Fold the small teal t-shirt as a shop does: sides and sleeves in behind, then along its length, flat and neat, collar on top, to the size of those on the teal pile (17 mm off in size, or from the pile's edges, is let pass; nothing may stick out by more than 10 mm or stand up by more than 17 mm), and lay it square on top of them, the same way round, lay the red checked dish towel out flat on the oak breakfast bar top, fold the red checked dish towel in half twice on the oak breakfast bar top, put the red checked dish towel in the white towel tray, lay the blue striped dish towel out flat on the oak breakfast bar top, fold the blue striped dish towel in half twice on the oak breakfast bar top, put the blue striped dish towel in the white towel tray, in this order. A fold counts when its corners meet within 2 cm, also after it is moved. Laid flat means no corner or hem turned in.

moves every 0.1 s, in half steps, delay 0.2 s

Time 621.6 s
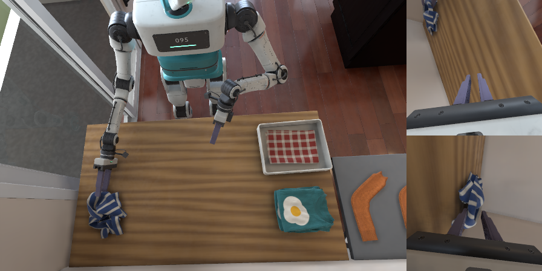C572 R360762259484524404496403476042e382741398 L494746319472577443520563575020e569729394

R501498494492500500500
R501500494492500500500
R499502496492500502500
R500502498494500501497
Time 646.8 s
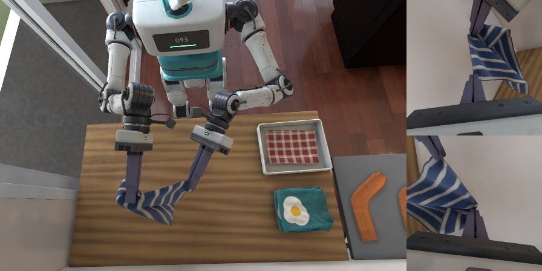C572 R445641250492526404498403474002e405678339 L480662261460522411435561545002e558691354

R504506501498488500500 L516472498490498474500
R502508502498488498500 L514472497492496473500
R503508503498488498500 L514472497492496473500
R505508503498486500500 L512470499492496473500
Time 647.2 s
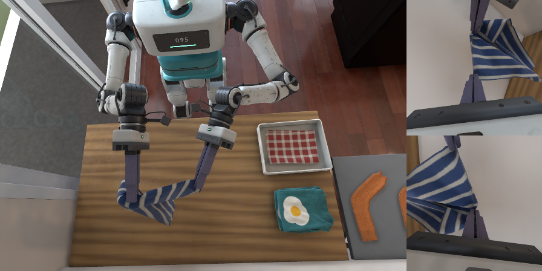C572 R445642251502525403500403475002e400682340 L485656260467522408450579536002e561683353

R505508503498486500500 L514472497492496473500
R505508503498486500500 L512470497492496473500
R505508505498488500500 L512470497492496473500
R505508505498488498500 L514470497492496473500
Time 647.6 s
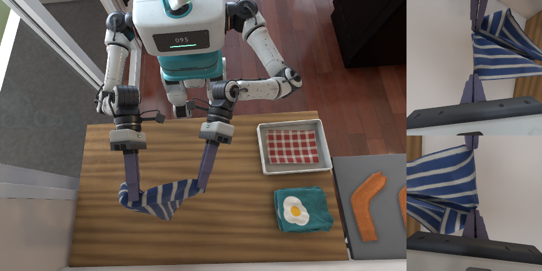C572 R446644252511524403502403477002e397685340 L488650260473522406465589531002e561678352

R505508503500486498500 L514472497492496473500e504466499
R504508501500486500500 L512472499492496473500e507466503
R505508503498488500500e489518507 L512472499492496473500
R505508505498488500500 L512472497492498473500
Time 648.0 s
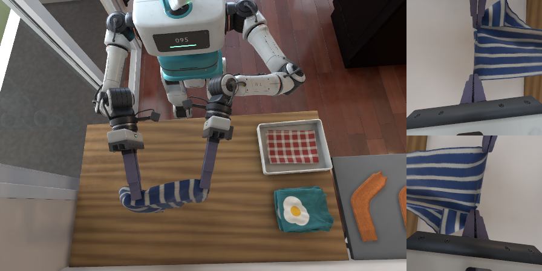C572 R447646252520522405504403478002e393688342 L491644259481520404483596524002e561670352

R507510503498488500500 L511472495492496475500
R519516504498488498500 L508468498495492485500
R532526505498488498500 L504466501497490495500
R538528504498488500500 L502464502500490500500
